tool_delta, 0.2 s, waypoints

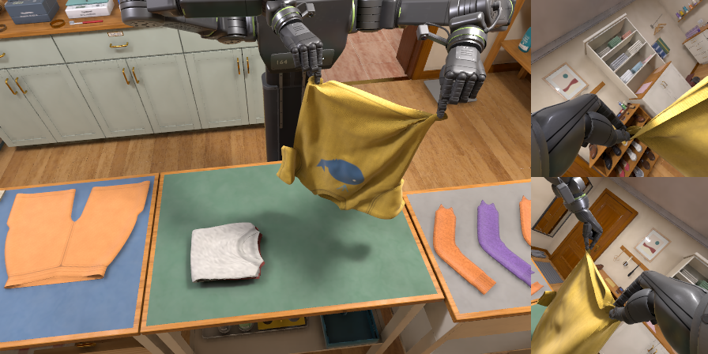R 87 429 624, 20 88 -43, 38 -47 -80, 0, tips 12 33 105, 14 45 106, 6 38 53, -9 36 47, -18 35 43. L 309 425 504, -16 88 -45, 30 48 83, 0, tips 13 -33 105, 14 -45 106, 5 -38 53, -9 -36 47, -18 -35 43. Base. Camera 1695, -3 77 64, 100 4 0

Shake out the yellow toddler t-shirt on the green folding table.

R494505497500500500500t502523490i504479490m500499501r500499500l500500500 L501492500500500500500t502478491i504522490m500500500r500501500l500500500 B500500500
